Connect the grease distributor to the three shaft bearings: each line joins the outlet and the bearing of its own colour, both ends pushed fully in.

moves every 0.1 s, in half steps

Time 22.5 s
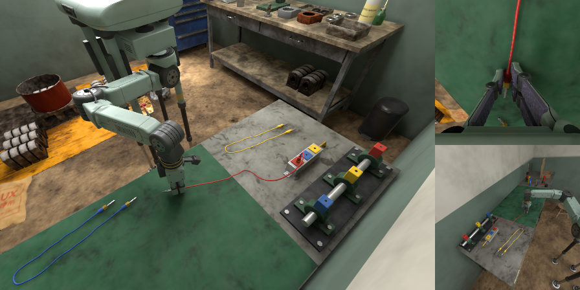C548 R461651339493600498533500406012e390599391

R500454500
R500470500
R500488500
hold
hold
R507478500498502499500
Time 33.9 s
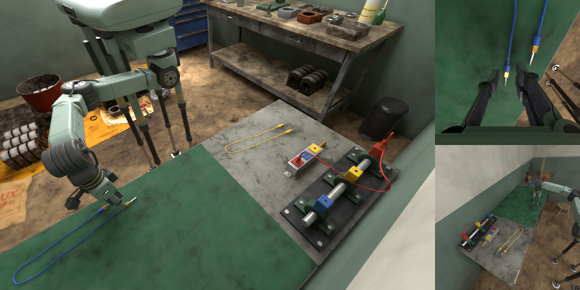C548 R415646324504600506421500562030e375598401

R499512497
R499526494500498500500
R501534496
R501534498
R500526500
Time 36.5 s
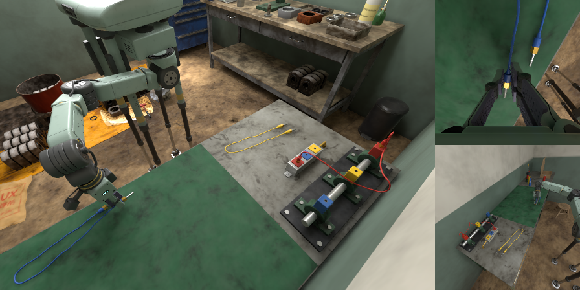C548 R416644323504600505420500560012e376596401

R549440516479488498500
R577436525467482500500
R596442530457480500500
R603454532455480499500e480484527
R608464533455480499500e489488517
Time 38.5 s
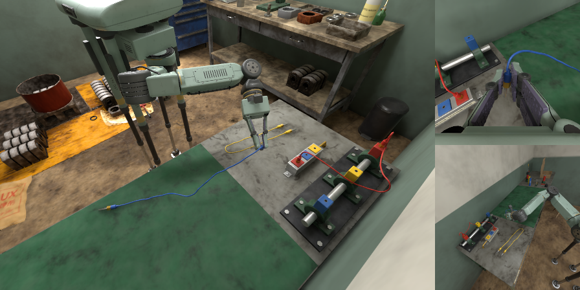C548 R535618358512553416401508490012e441579384

R623510536463488509500
R621514534457490507500
R615522533454492508500e633510545
R611528532454492508500e632520554
R598532529461494508500e613536551
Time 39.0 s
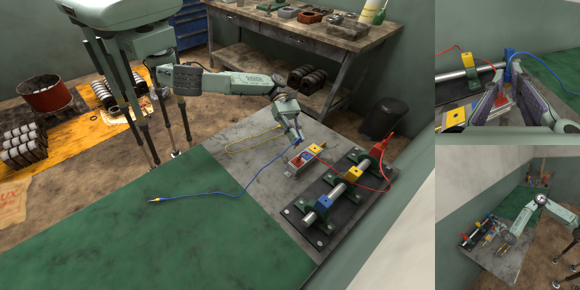C548 R567622368516518403402494482012e478582395

R579540521473496508500e587544543
R550540511486496507500
R524532504496498502500
R506518499
hold
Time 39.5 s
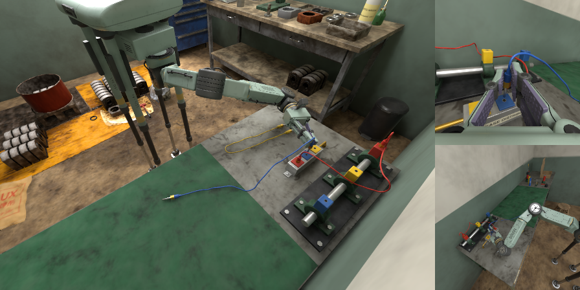C548 R580630371518506402402488482012e492590402

R498504499
hold
hold
hold
R501504498499500502500
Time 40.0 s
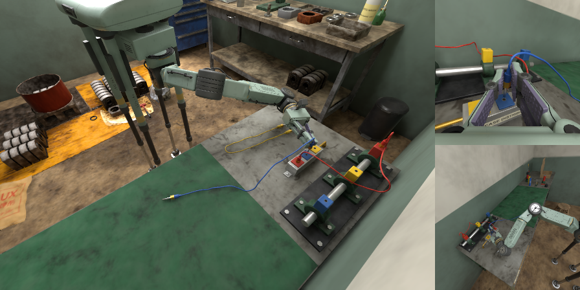C548 R580630371518506402402488482012e492590401

R501510498
R501512498499500502500
R499514497
R500518500
R500522500e508502506
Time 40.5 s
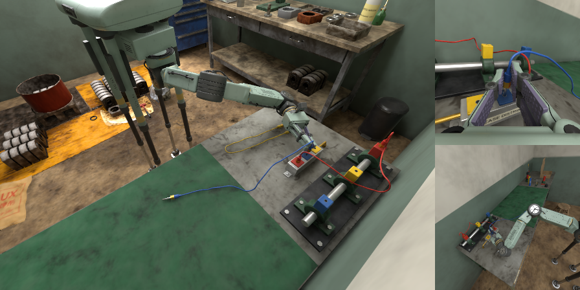C548 R580635371518505402403487482012e493592401

R500526500e511498509
R498528499e511500509
R498534499
R498534499506500502500
R499538497
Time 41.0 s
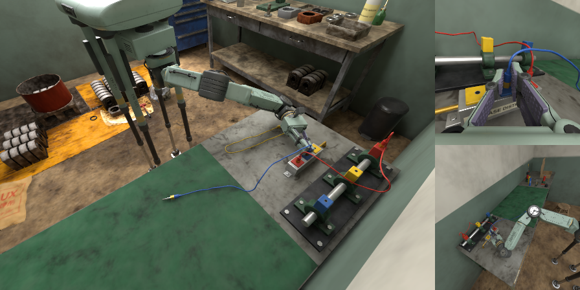C548 R580640371518505402403487481012e495593403

R499534497
R501532498507500504500
R501528498507500504500
R500512500505500503500
R500496500502500501500
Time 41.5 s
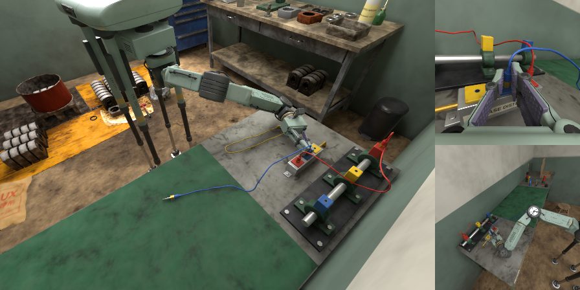C548 R580641371518505402403487482012e495594403

R500492500
hold
hold
R500492500498500499517
hold
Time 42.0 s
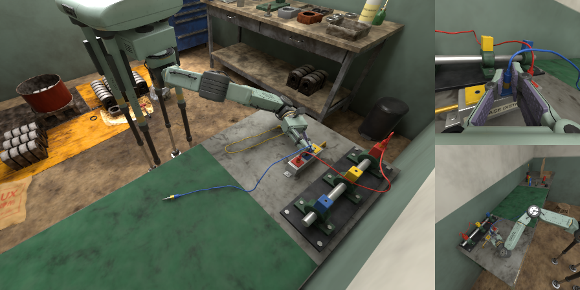C548 R580639371518505402403487482016e495593403

R499496502
hold
hold
hold
R496498509
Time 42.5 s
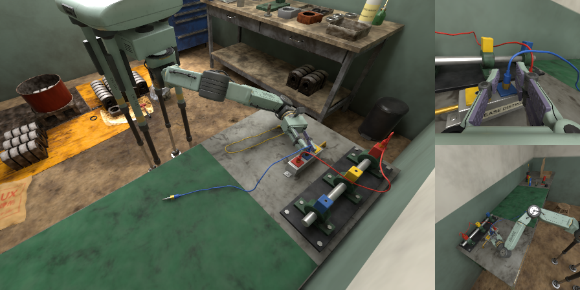C548 R580639371518505402403487482029e495593403

R494492527501500503500
R486476539509496511500
R475460538525492524500
R460454524540488534500
R453458512547484538500e410436462
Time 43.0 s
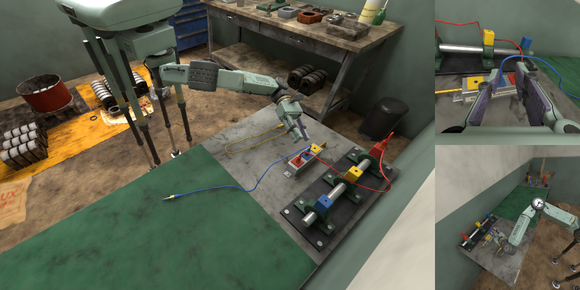C548 R573631379521529407408474471029e487582401

R443466499546480540500e398478444
R431468485541476539500e384512433
R415472473528472538500e378516441
R401476465515468536500e369512452
R391480459507468533500e361514461
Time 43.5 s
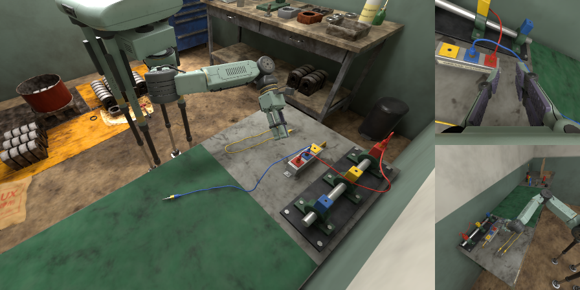C548 R554624375526558423428458444029e456581386

R385488453507468533500e356510475
R386494451511470534500
R389498453517472533500
R389500451522472532500
R389504451527472532500
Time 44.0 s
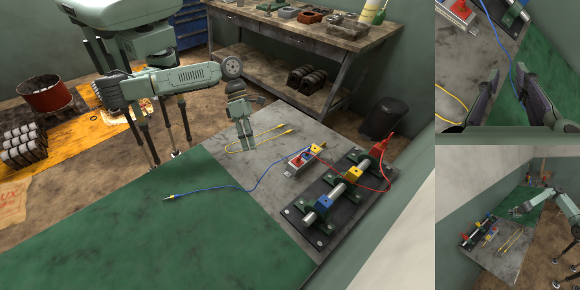C548 R524622362526575439462450422029e419583384

R393508451527474532500
R395512452527474532500e431524514
R395514452528472530500
R393518451531472530500
R393522451529472529500e465506513
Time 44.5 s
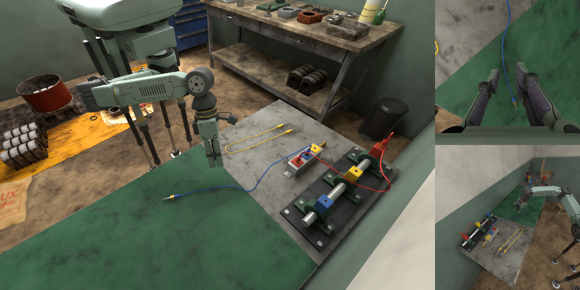C548 R495625349514593467496467406029e400588388

R397528453529472529500e476500511
R399532453527472528500
R401540454527470525500
R408550458523472523500
R421558464518474517500
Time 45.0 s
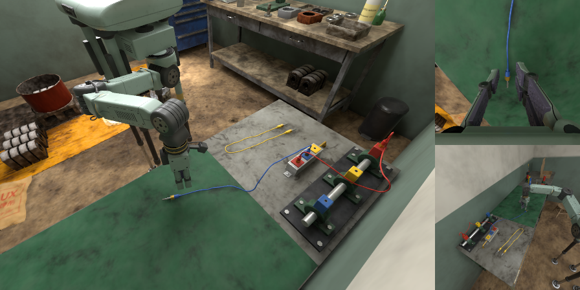C548 R466637336496600495529496404029e396592389

R446554476509480511500
R470544487504488505500
R491524496
R498510499
hold
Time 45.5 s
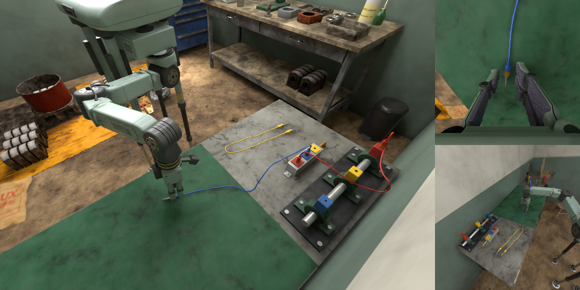C548 R461645333493600498536500407029e393596389

hold
R502518501
R503536502
R502542501500502500500
R500532500
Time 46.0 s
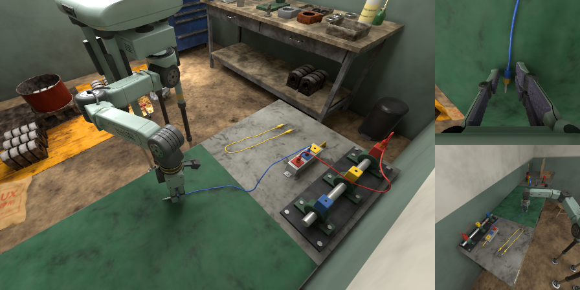C548 R461652334493600497536500407029e393599389

R500524500
R500518500
R500510500
hold
hold
R500506500502500501470
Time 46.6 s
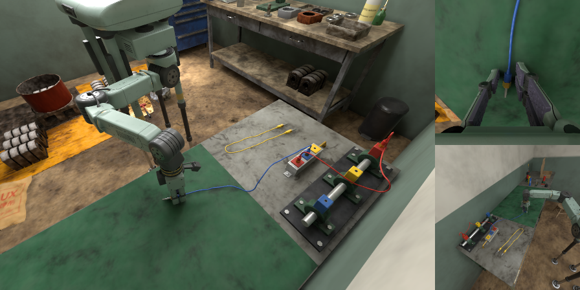C548 R461654334494600497536499407029e392601389

hold
hold
hold
hold
hold
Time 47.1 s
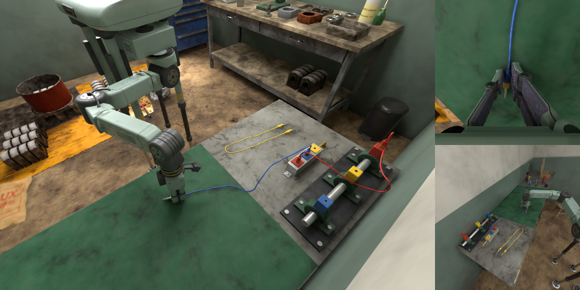C548 R461654334494600497535499406013e392601389

hold
hold
R499502502
R499492502
R500476500
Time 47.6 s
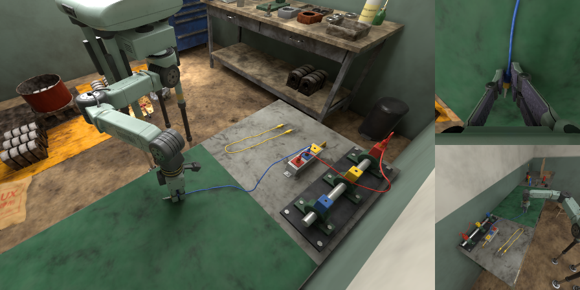C548 R461654334493600498535500407012e393601389

R500458500
R500452500
R500470500
R500490500
hold
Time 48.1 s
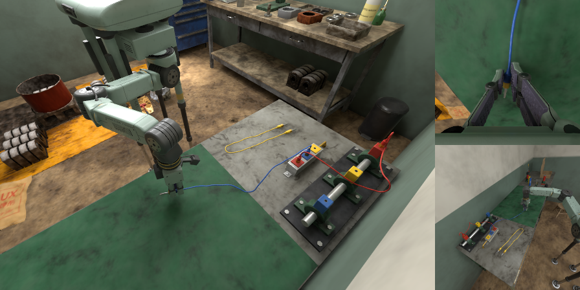C548 R461646334493600498536500407012e394596389

hold
R506478499498504499500
R512456496494512494500
R532436495486524486500
R549428494474536478500
